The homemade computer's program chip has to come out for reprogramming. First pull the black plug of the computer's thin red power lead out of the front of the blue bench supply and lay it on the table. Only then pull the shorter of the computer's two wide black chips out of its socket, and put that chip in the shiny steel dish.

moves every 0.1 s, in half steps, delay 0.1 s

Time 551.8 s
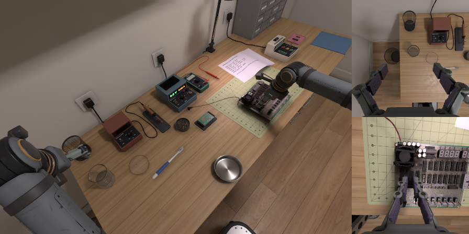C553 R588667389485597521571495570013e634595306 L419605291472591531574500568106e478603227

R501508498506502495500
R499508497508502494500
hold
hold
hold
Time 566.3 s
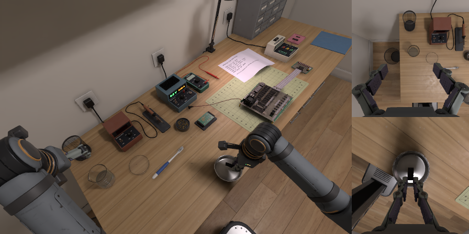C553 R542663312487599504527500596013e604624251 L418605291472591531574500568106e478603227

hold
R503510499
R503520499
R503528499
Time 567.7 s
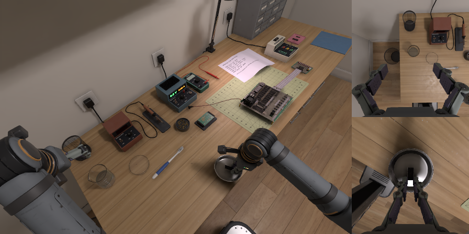C553 R543671312487599504527500596013e606623250 L418605291472591531574500568106e478603227

R501512498
R501512498
R501498498
hold
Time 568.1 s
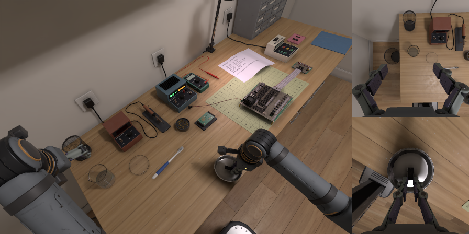C553 R543672312486599505527499596013e606623250 L418605291472591531574500568106e478603227

hold
hold
hold
hold
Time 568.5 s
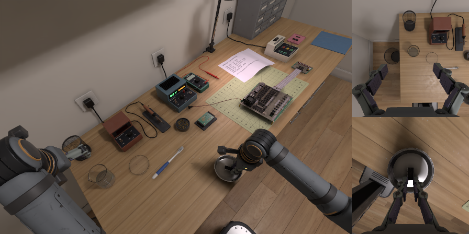C553 R543672312487599504527500596013e606623250 L418605292472591531574500568106e478603227

R501498498500500500519
hold
R500498500
hold
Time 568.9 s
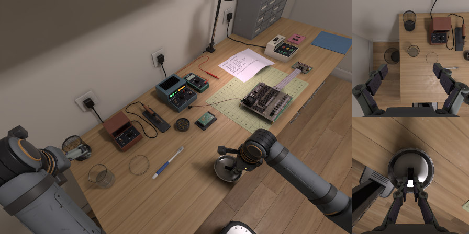C553 R543672312487599504527500596022e606623250 L418605291472591531574500568106e478603227

hold
hold
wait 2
R503496499
R503484499
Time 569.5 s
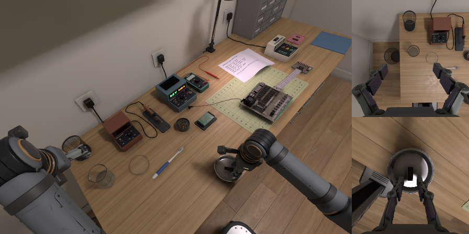C553 R543671312487599504527500596032e606623250 L418605291472591531574500568106e478603227

R503468497
R503442497
R505418497
R507404498
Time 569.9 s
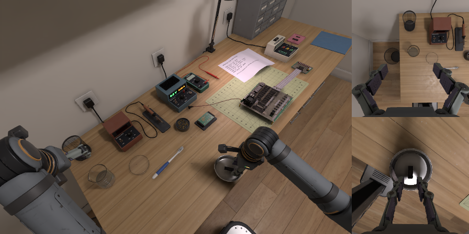C553 R543665311487599504527500596032e606624251 L418605291472591531574500568106e478603227

R509402497
R509418497
R509438497
R507462498
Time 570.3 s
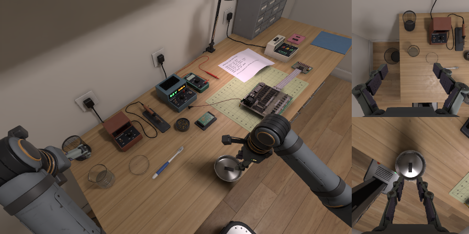C553 R545649311486599504527500596032e606624256 L418605291472591531574500568106e478603227

hold
hold
R501496498
R501498498
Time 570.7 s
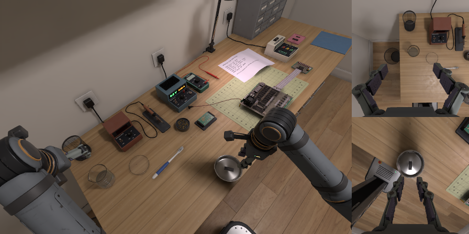C553 R545647311487599504527500596032e606624257 L418605291472591531574500568106e478603227

hold
hold
hold
hold
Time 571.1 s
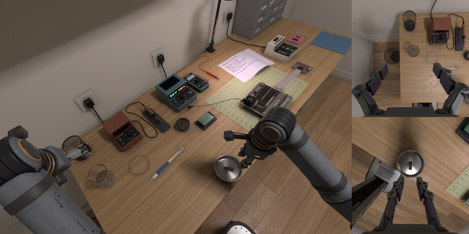C553 R545647311487599504527500596032e606624257 L418605291472591531574500568106e478603227

hold
hold
hold
hold
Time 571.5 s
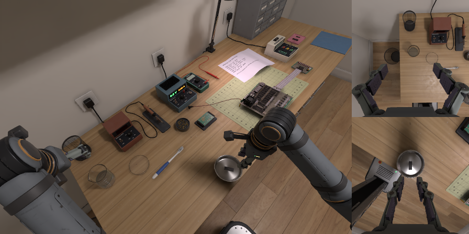C553 R545647311487599504527500596032e606624257 L418605291472591531574500568106e478603227

hold
hold
hold
hold
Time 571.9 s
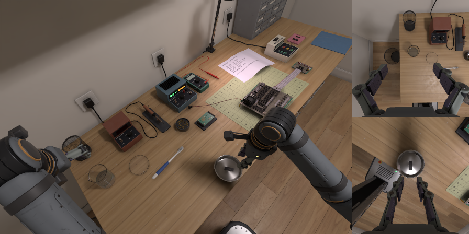C553 R545647311487599504527500596032e606624257 L418605291472591531574500568106e478603227

done
